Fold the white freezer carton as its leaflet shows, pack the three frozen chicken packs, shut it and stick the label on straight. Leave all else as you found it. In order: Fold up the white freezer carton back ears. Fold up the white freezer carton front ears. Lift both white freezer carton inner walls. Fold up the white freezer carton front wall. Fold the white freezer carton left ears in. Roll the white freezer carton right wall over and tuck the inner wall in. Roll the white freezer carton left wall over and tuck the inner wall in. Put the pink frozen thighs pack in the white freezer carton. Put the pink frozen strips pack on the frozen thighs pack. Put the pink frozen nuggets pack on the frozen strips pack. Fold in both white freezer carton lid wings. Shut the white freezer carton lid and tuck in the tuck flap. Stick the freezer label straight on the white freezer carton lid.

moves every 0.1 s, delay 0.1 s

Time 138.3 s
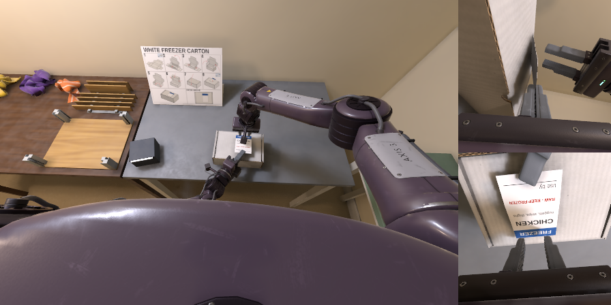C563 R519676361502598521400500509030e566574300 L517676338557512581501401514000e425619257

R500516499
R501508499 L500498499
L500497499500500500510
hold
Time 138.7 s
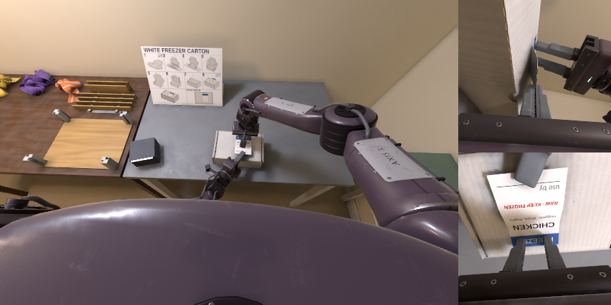C563 R519682361502598521400500509030e563577300 L517678338557512581501401514000e426619257

hold
hold
hold
hold
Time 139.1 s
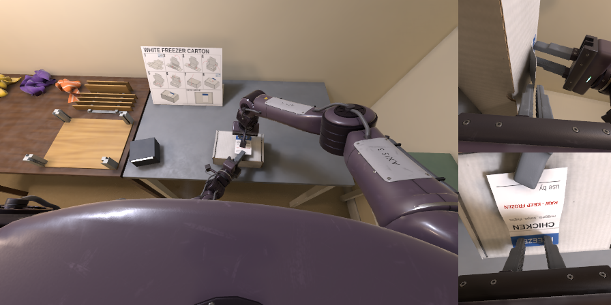C563 R519682361502598521400500509030e563577300 L517677338557512581501401514010e426619257

L499499498
L495498492
R501502498 L488497483
R501497493 L482495473
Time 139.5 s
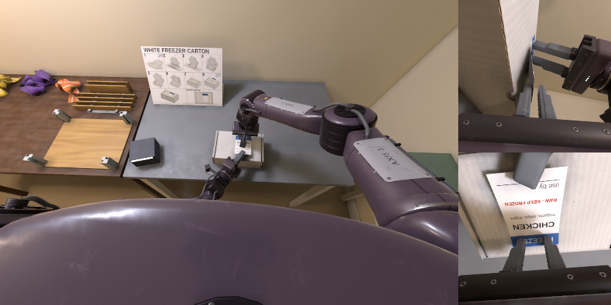C563 R518682361502598521400500509030e562577300 L516677337557512581501401514010e425619257

R500492485e512494501 L478492469
R498492476e516494500 L477488465
R498498470e515500498 L476484463
R499506479 L479484467
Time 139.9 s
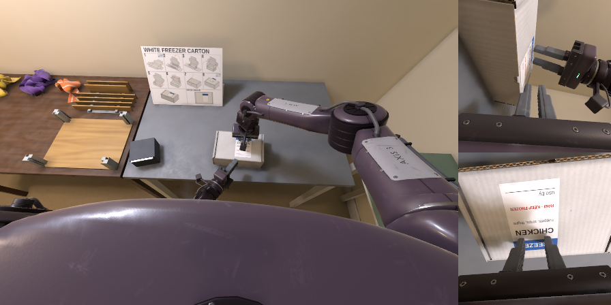C563 R518680355502598521400500509030e568576299 L507674324557513581502401514010e414616249

R500510492 L484485476
R500508499 L492491488
R500503499
R500497494 L501500500
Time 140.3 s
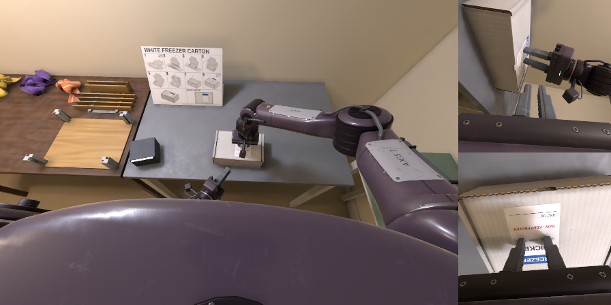C563 R518682351502598521400500509030e570577300 L500668314557512581501401514010e404611246

R499492487
R498492478
R498498472
R499506480
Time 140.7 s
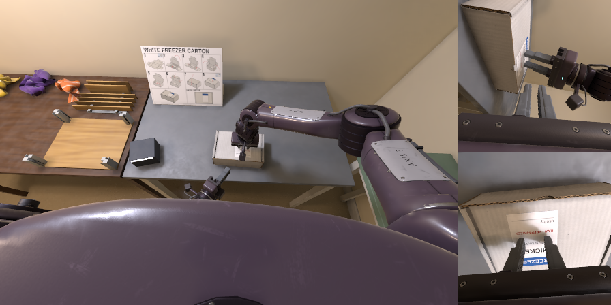C563 R517680345502598521400500509030e574577298 L500668313557512581501401514010e404611245

R500511493 L500500499
R500508499
hold
hold
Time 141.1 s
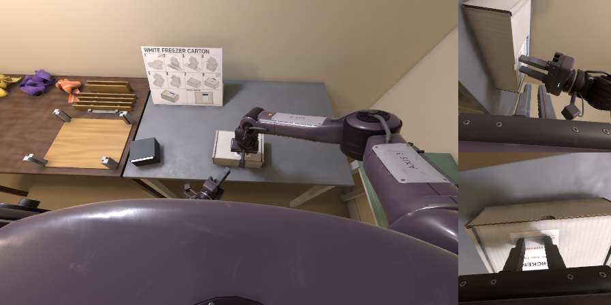C563 R517683341502598521400500509030e575579298 L500668314557512581501401514010e404612246

hold
hold
R500497500e498496502 L499496498500500500540
R502488498500501500540e503492503 L498492496500500500540
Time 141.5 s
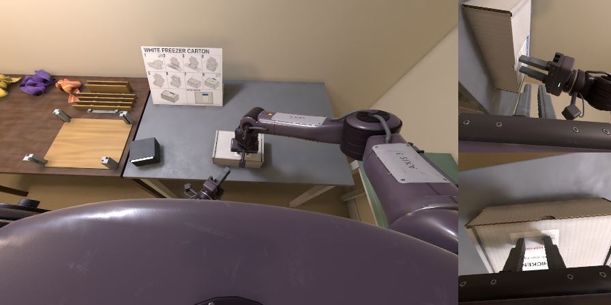C563 R517683341502598521400500509030e575579298 L500668314557512581501401514010e404612246

R509471490e518485501 L498491495500500500540
R517457481500500500500e532478498 L498491494500500500540
R524454475 L499491494501500500540
R528458471 L499492494501500500528
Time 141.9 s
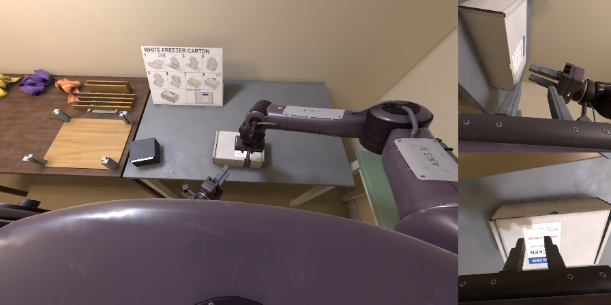C563 R522669335502598521400500510034e582572297 L499664312557512581501401514049e402610245

R528465472 L498492496
R525472475 L498493497
R515484484
L499499499
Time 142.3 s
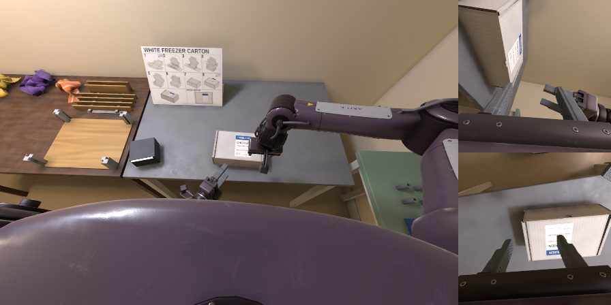C563 R532655324502598521400500510070e597565292 L498661311557512581501401514070e399608245

hold
hold
hold
hold
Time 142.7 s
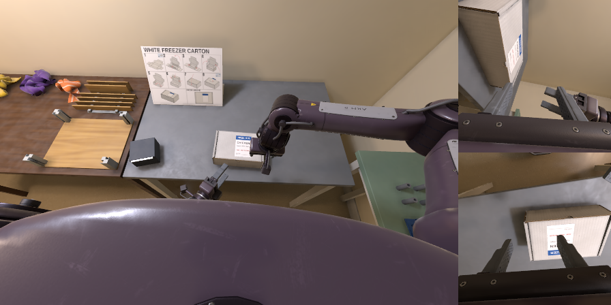C563 R533655324502598521400500510070e599565291 L498661311557512581501401514070e400608244

hold
R500499499 L501499498
hold
L500500499
hold
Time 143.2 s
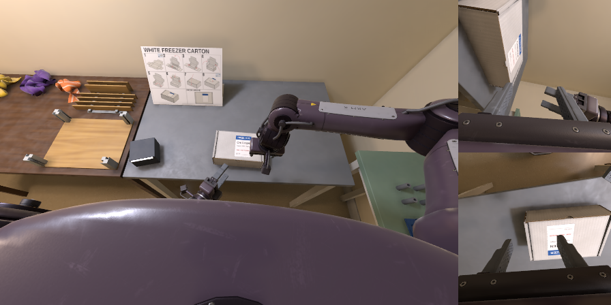C563 R533655324502598521400500510070e599565291 L498661310557512581501401514070e399608245

hold
hold
hold
hold
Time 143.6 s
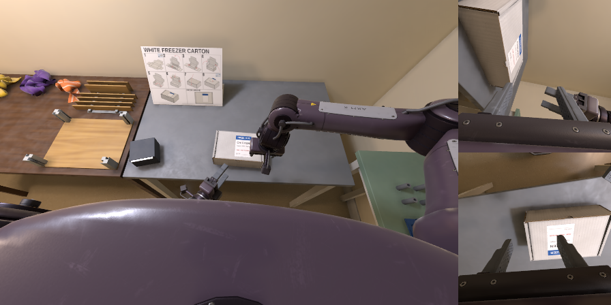C563 R533655324502598521400500510070e599565291 L498662310557512581501401514070e399608245

hold
hold
hold
hold
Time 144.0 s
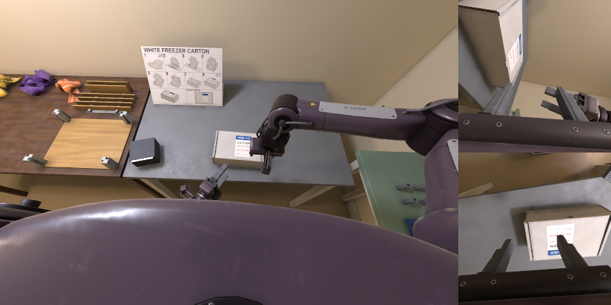C563 R533655324502598521400500510070e599565291 L498662310557512581501401514070e399608245

done
